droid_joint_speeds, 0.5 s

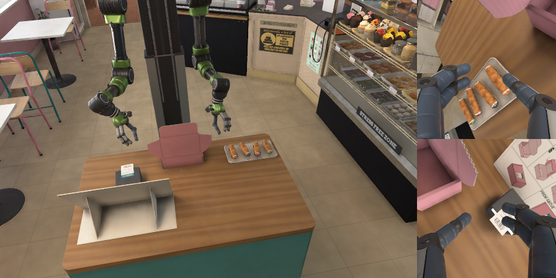R joints 15 7 95 37 -114 10, 556 -212 192, 54 37 -76, 81 -49 33, 45, tips 0 -31 145, 12 31 147, -12 30 146. L joints 9 -10 107 17 -90 18, 516 252 151, 71 8 -70, -58 -51 -64, 48, tips 0 33 146, 12 -31 146, -12 -32 147. Torso joints 781. Base. Camera 1808 10 1123, -78 10 -62, 16 99 -4

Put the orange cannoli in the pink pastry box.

[0.00, 0.01, -0.02, 0.00, 0.00, 0.00, 0.65, 0.000, 0.000, 0.000, 0.000, 0.000, 0.000, 0.000, 0.000, 0.000, 0.18, 0.24, -0.36, 0.47, 0.06, 0.84, 0.62, 0.000, 0.000, 0.000, 0.000, 0.000, 0.000, 0.000, 0.000, 0.000, 0.000, 0.000, 0.000, 0.000]
